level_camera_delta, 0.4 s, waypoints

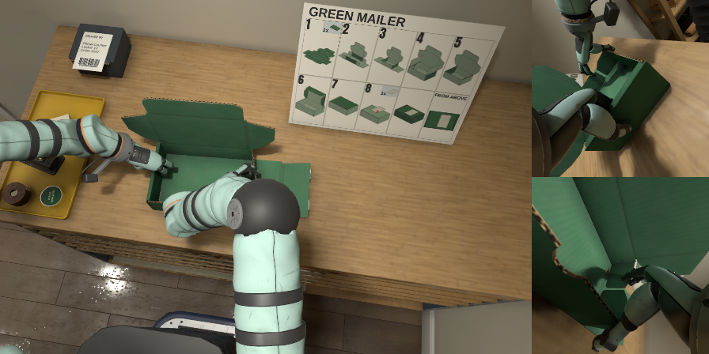R -45 899 287, 51 86 -6, 26 -9 96, 81, tips 11 -17 99, 18 91 102, -2 96 100. L -254 915 356, 2 99 14, -99 0 15, 6, tips 12 -31 104, 17 -50 105, 3 -49 104. Base. Camera 950, 0 94 35, 100 0 0

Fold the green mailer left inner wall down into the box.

R501507500499500501500t502500500i500500501m505498502 L500501501500500500494t501493498i500504499m500502499 B500499500
